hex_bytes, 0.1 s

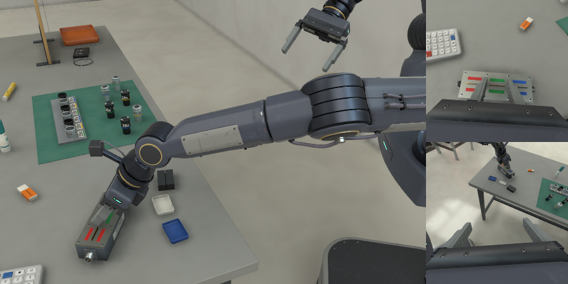R 236 381 981, -56 67 -49, -76 -17 63, 110. L -233 582 628, -59 80 8, 13 1 99, 41. Camera 641, 0 55 84, 100 0 0

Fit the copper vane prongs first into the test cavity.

8008008008008008000008168047E3800800800A0B
